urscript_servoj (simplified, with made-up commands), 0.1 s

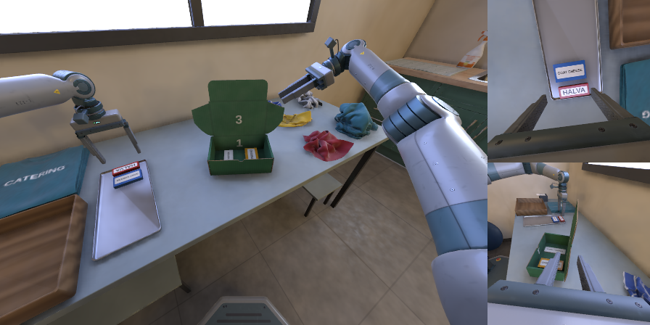R joints 92 26 -68 37 -49 94 -74, 784 -156 257, -7 84 -53, 100 8 0, 43. L joints 114 59 -118 86 -77 85 -126, 626 485 91, -1 0 -100, -51 86 0, 111. Torso joints 577. Base. Head 0 43. Camera 139 1 507, 73 0 -68, 0 -100 0
right: servoj([1.6090, 0.4511, -1.1921, 0.6526, -0.8632, 1.6366, -1.2999])
right: rq_move(169)
left: servoj([1.9896, 1.0216, -2.0512, 1.4958, -1.3435, 1.4749, -2.1939])
left: rq_move(34)
set_torso([0.577])
set_base([0.000, 0.000, 0.0000])
set_head([0.0008, 0.7492])

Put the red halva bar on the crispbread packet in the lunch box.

right: servoj([1.6093, 0.4514, -1.1919, 0.6518, -0.8629, 1.6376, -1.3003])
left: servoj([1.9797, 1.0471, -2.0727, 1.4816, -1.3617, 1.4469, -2.2160])
set_base([0.000, 0.000, -0.0001])
